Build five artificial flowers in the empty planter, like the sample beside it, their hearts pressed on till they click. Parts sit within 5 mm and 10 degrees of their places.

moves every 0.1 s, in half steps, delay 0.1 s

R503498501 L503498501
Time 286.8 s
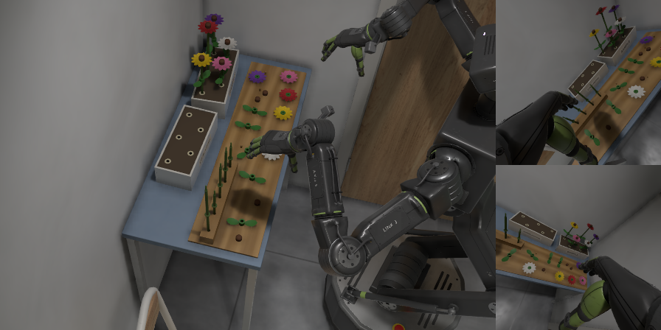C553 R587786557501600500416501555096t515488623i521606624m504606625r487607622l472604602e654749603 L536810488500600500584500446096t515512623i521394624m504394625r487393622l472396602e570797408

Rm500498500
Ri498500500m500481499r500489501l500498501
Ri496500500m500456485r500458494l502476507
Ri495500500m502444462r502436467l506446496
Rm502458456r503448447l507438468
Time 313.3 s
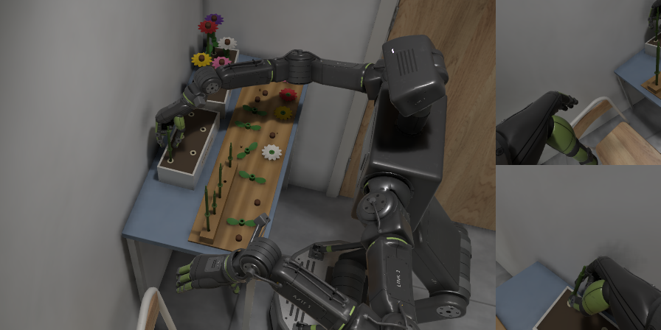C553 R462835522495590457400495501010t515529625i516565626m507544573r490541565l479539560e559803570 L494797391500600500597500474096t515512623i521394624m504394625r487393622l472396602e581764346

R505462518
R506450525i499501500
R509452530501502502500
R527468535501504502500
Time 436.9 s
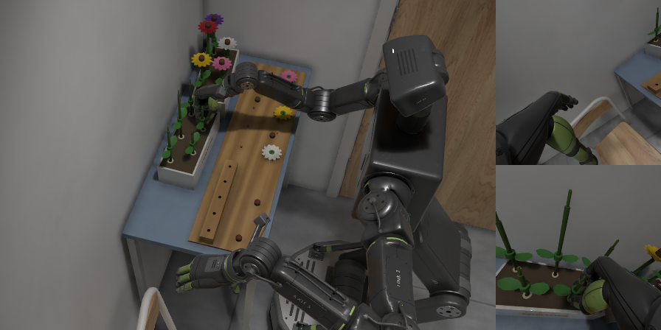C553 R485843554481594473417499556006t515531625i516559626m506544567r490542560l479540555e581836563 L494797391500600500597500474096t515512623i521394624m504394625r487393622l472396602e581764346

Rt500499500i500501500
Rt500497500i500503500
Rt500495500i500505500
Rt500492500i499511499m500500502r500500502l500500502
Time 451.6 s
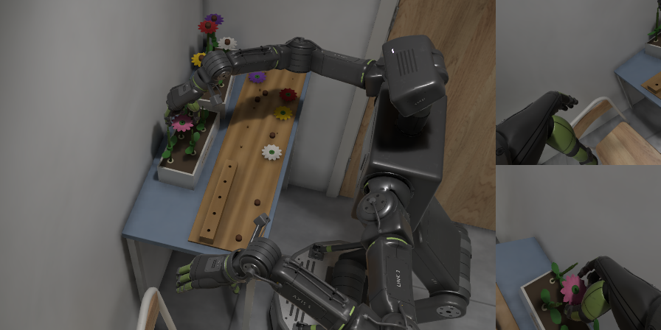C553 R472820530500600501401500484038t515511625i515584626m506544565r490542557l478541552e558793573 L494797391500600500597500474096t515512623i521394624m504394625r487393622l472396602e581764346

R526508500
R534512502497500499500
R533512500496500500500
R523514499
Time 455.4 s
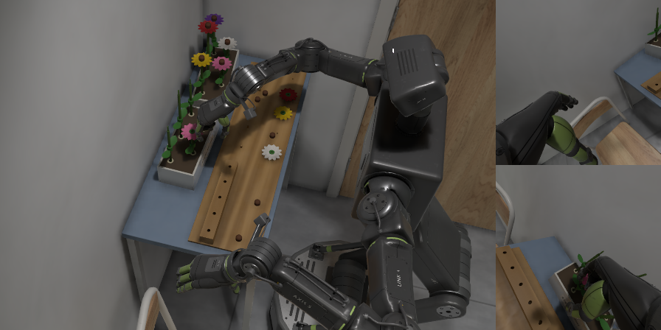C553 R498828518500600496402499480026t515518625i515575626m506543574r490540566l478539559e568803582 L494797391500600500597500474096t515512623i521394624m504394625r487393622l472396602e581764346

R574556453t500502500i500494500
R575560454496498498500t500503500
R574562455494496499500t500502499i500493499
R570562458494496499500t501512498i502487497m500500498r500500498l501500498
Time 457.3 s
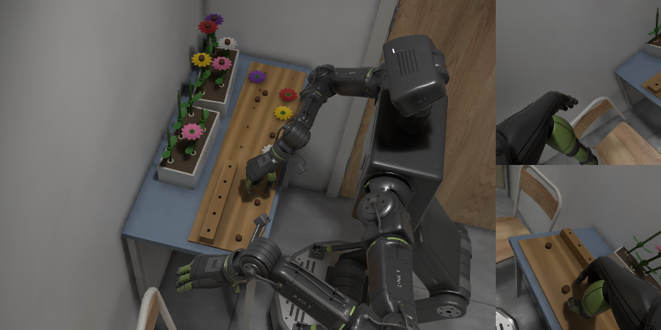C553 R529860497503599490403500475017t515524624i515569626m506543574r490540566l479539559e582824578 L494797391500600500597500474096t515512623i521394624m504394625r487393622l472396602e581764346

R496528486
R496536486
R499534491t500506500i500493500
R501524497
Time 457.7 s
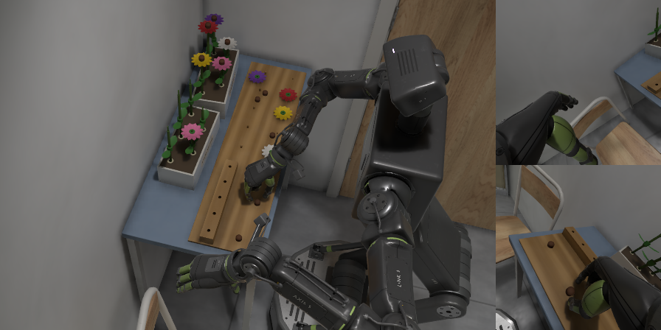C553 R528866495503599490403500475017t515524624i515569626m506543574r490540566l479539559e582827576 L494797390500600500597500474096t515512623i521394624m504394625r487393622l472396602e581764346

R503512501i501493500
R503504501t500505500i501493500
Rt500504500i501493500
Rt500501500i500496499
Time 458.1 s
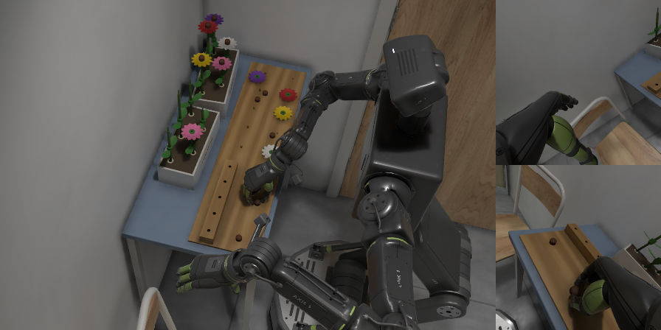C553 R528869494502599490403500475008t515530625i515562626m506543574r490540566l479539559e583828575 L494797391500600500597500474096t515512623i521394624m504394625r487393622l472396602e581764346

Rt500505498i501493497m500500499r500500499
Rt501508497i502491496m500500497r500500497l500500497
Ri501493497
R501496502t501509498i501492498m500500497r500500497
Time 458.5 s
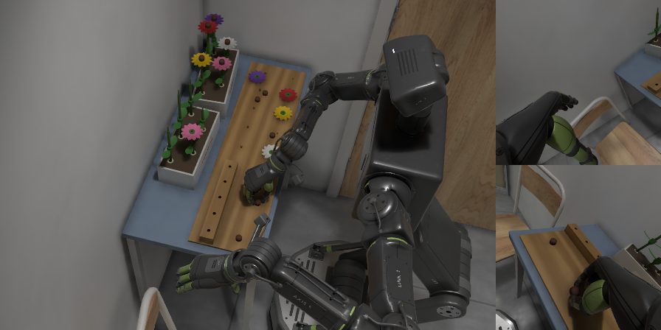C553 R528869494502599490403500475006t515530624i516559625m506544573r490540565l479539559e583829575 L494797390500600500597500474096t515512623i521394624m504394625r487393622l472396602e581764346

R499482503m500500497r500500497l501501498
R494462506m500500497r500500497l501501498
R480442520500504500500e476470511
R464428533500510500500m500500497r500500497l500500498e472460516
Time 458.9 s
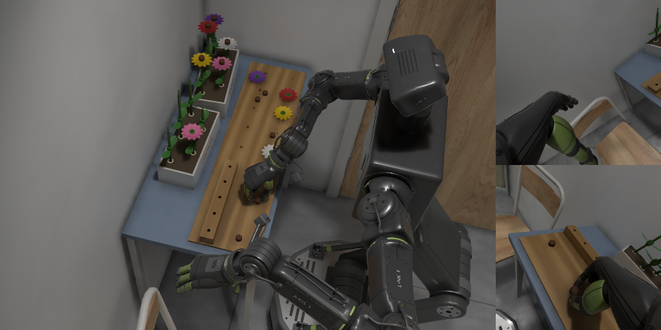C553 R528866495502599490403500475006t515531624i516559626m506544569r490540561l479540555e582827576 L494797390500600500597500474096t515512623i521394624m504394625r487393622l472396602e581764346

R451424543499516498500e471460514
R446426546499518498500e471462511
R444428550500520500500m500500497r500501499l500501499e472462508
R444428550501522502500e473460506
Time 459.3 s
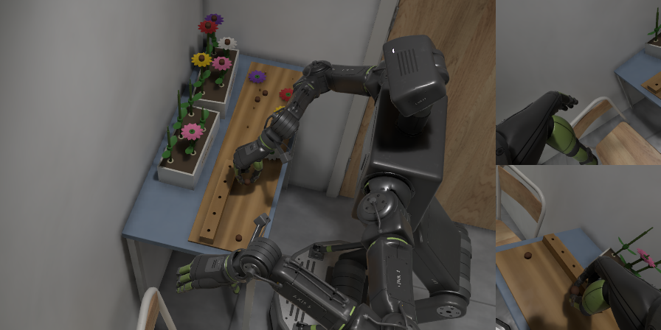C553 R518850503502599489401500485006t515531624i516559626m507544567r490540559l479540553e576819579 L494797391500600500597500474096t515512623i521394624m504394625r487393622l472396602e581764346

R442432551500522500500
R440434550500522500500m500501499r499501499
R439438553500522500500
R437440554501520502500
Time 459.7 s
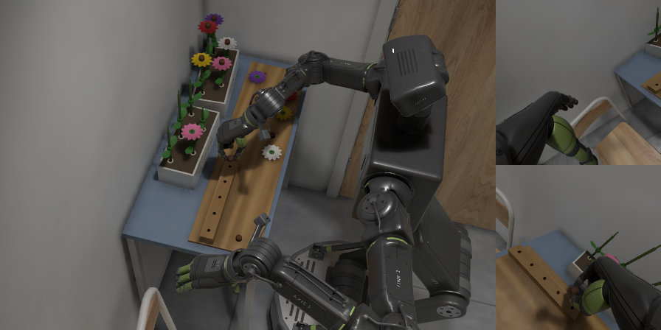C553 R505836513500599489400501501006t515531624i516559626m507544564r490541558l479541553e571811580 L494797391500600500597500474096t515512623i521394624m504394625r487393622l472396602e581764346

R439444553501520502500
R441450552500520500500
R449462547500518500500
R456472540501514502500
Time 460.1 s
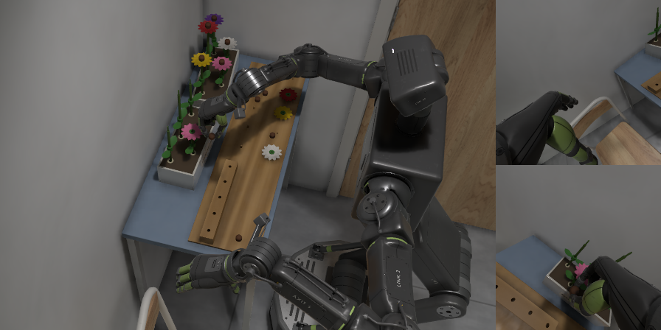C553 R490823526499599489402501518007t515531624i516559626m507545564r490541558l478541552e565802578 L494797391500600500597500474096t515512623i521394624m504394625r487393622l472396602e581764346

R466482531501510502500
R473486524501508502500
R481492519500506500500e494486499
R487496513500504500500
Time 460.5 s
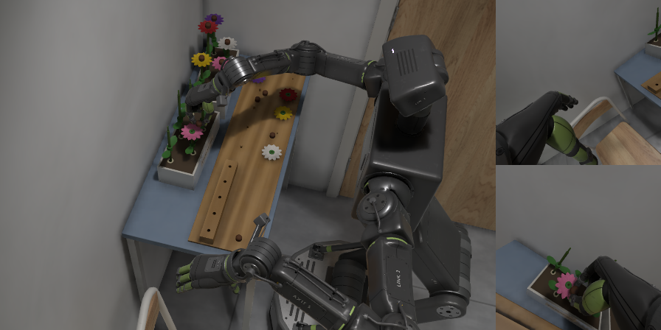C553 R483820531498599489403500525007t515531624i516559626m507545564r490541558l478541552e563800577 L494797391500600500597500474096t515512623i521394624m504394625r487393622l472396602e581764346

R494498509
R499498506501502502500
hold
hold
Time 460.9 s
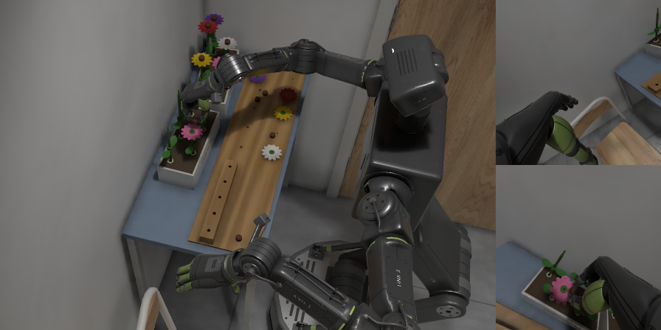C553 R481820534497599490404500527007t515531624i516559626m507545564r490541558l478541552e562798577 L494797391500600500597500474096t515512623i521394624m504394625r487393622l472396602e581764346

hold
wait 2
R496510490
R493520481499500498500
R493524481
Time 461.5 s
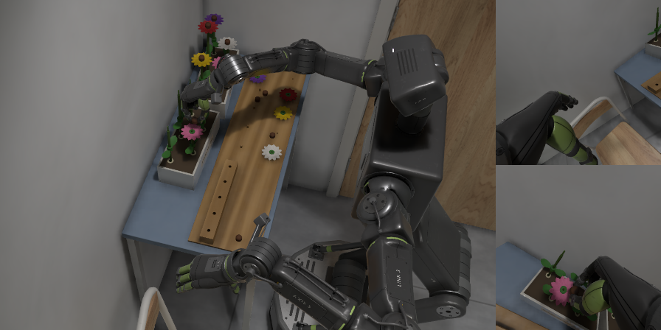C553 R480820533497599490404500527007t515531624i516559626m507545564r490541558l478541552e562799576 L494797391500600500597500474096t515512623i521394624m504394625r487393622l472396602e581764346

R495520489
R500514496
R503508501
R504504502
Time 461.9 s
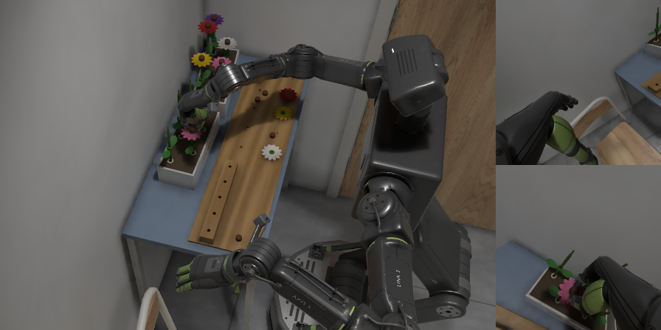C553 R479825530498599490404501527007t515531624i516559626m507545564r490541558l478541552e561801574 L494797390500600500597500474096t515512623i521394624m504394625r487393622l472396602e581764346

hold
Rt502509498r500501499
hold
Rt503513497i502489497m500499501r500501500
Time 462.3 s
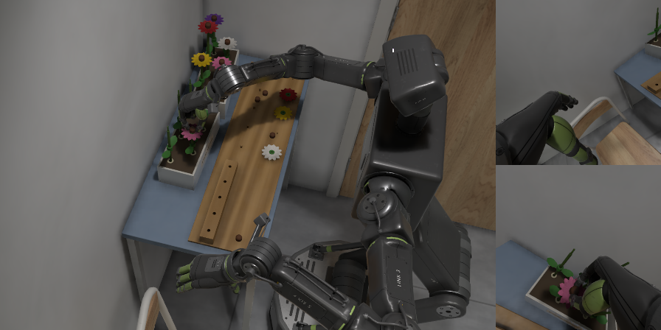C553 R479826530498599490404501527007t515531624i516559626m507545564r490541558l478541552e561801574 L494797391500600500597500474096t515512623i521394624m504394625r487393622l472396602e581764346

R503500501t503525491i504477490m500499502r500500501l500500501
Rt502524491m500500501
R501500502t500507498i500492497m500501500r500500499l501500500
Rt502496501i495502500m500501499r500500499l500500499
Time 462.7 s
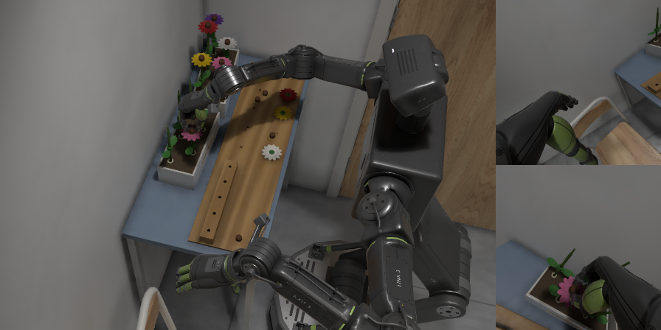C553 R479826530498599490404501527003t513534624i523558626m507544565r490542558l478541553e561801574 L494797391500600500597500474096t515512623i521394624m504394625r487393622l472396602e581764346

Rt503494501i494504500
Rt502493500i498505500m500500499
Rt500494499i498508499m500500502r500500503l500500502
Rt500498500i498505500m500499506r500500504l501497503
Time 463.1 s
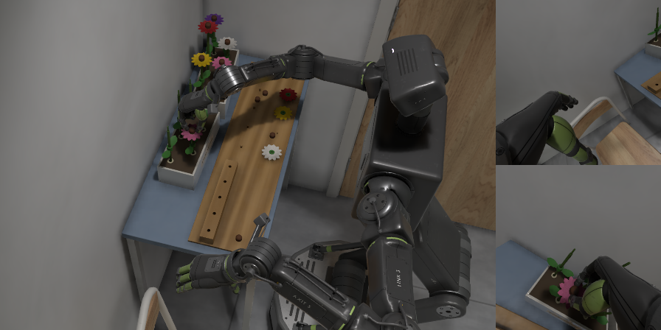C553 R479826530498599490404501527011t515528625i516563626m507545564r490542557l478541552e561801574 L494797391500600500597500474096t515512623i521394624m504394625r487393622l472396602e581764346

Rt500501500m500499505r500499503l501498504
R504496502r500500502l500499502
R506488501i500499499m500500502r500500502l500500502
R506480501r500500502
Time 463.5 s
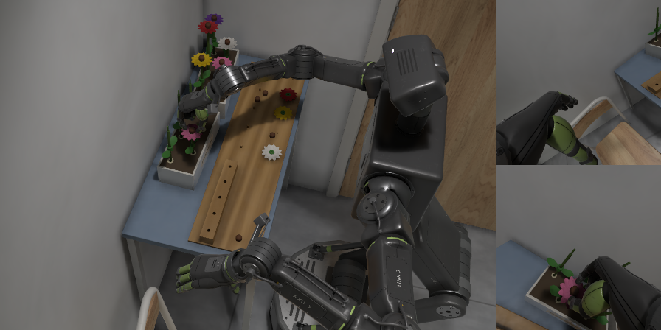C553 R479826530498599490404501527015t516526624i515568626m507544569r490541561l478539556e561801574 L494797391500600500597500474096t515512623i521394624m504394625r487393622l472396602e581764346

R504480500m499500502r500500502l501500502
R503486501m499500502r500500502l501500502
R503492501499500503500m500500502r500500502
Rm500500502l500500502
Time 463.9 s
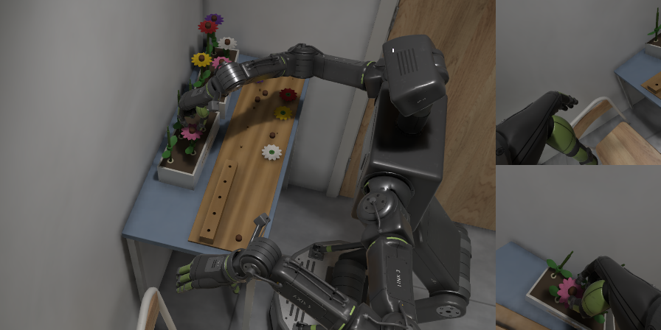C553 R479823530498599489404501527014t516527624i515567625m506544571r490541564l479539558e560800574 L494797391500600500597500474096t515512623i521394624m504394625r487393622l472396602e581764346

Rm500500502r500499501
Rt499504500i500496500r500499501
Rr500499501
Rt499504500
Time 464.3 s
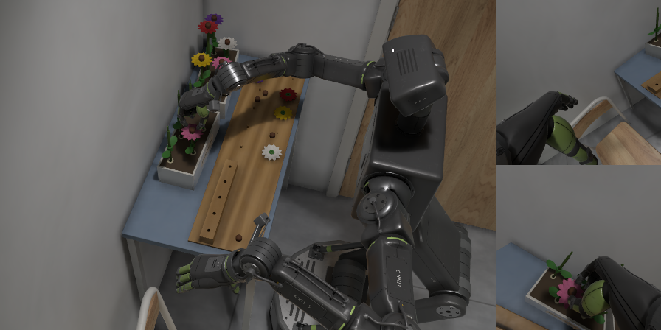C553 R479823530497599489404500527013t515527624i515567625m506543574r490541565l478539560e561800574 L494797391500600500597500474096t515512623i521394624m504394625r487393622l472396602e581764346

Rt500504500i500496500
Rt500504500i500496500
Rt500504500i500496500
Rt500504500i500496500
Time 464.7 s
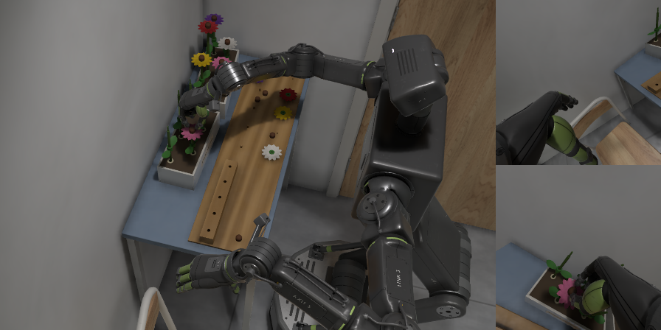C553 R479823530497599489404500527004t515533624i515561625m506544574r490540566l478539560e561800574 L494797391500600500597500474096t515512623i521394624m504394625r487393622l472396602e581764346

Rt500504500i500496500
Rt500504500i500496500
Rt500504500i501495500
Rt500504500i501495500
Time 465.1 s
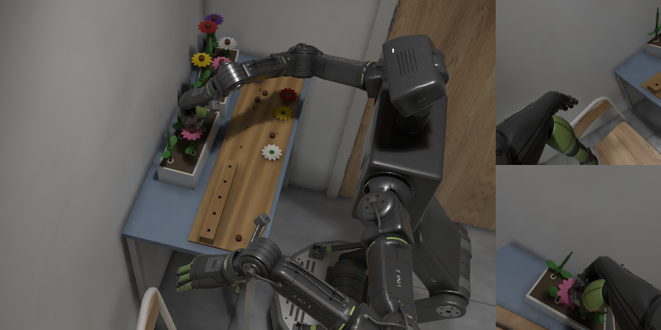C553 R479823530497599489404500527000t515537624i516557625m506544574r490540566l478539560e561800574 L494797391500600500597500474096t515512623i521394624m504394625r487393622l472396602e581764346

Rt500504500i501495500
Rt500503499i500496499
R501504502t502516494i503483493m500500498r500500498l501500498
R501512502t504530485i506470484m500500497r500500497l501500497
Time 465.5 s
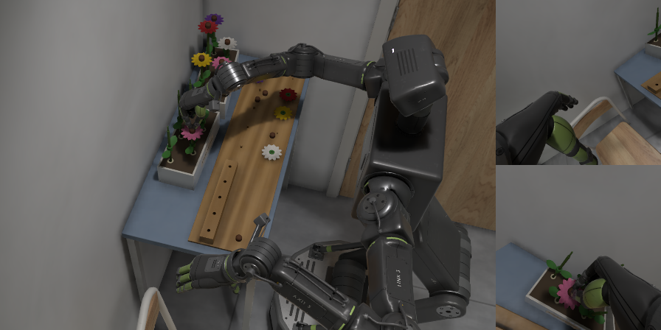C553 R479823530497599489404500527000t515541625i517553626m506544574r490540566l478539560e561800574 L494797391500600500597500474096t515512623i521394624m504394625r487393622l472396602e581764346

R503518501t503524490i504477489m500500497r500500497
R506524501t504534482i504467480m500500497r500500497l501500497
R504530502t507538477i507463475m500500497r500500497
R502532503i509463475m500500497l501501498
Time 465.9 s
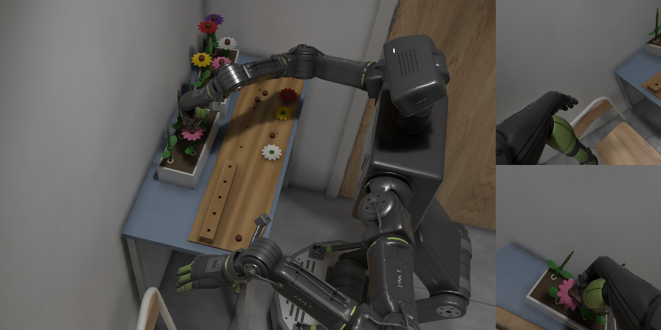C553 R479824529496599489404499527000t513543623i517551625m506544571r490540563l479539557e561801574 L495797390500600500597500474096t515512623i521394624m504394625r487393622l472396602e581764346

R502534503m500500497r500500497l500500498
Rt507534481i507466478m500500497l500500498
Rt506529485i506470483m500500497r500501497l500500498
R505532504t506524489i505475487m500501498l500501499
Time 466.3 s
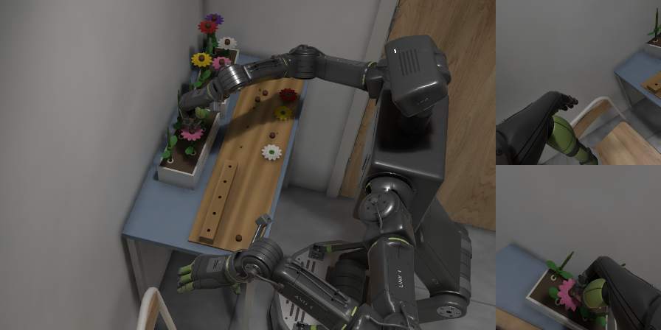C553 R479824529495599489404498527000t512544623i517551625m506544567r490540559l479539554e561801574 L495797390500600500597500474096t515512623i521394624m504394625r487393622l472396602e581764346

R505522504t505519492i504480491r499502499
R503510505t504516494i503483493m500500501r499501500l500501500
R503502505t504508497i502491496m500499503r500500501l500500501
R503494505t503494500i500506499m500500506r500499504l500500503
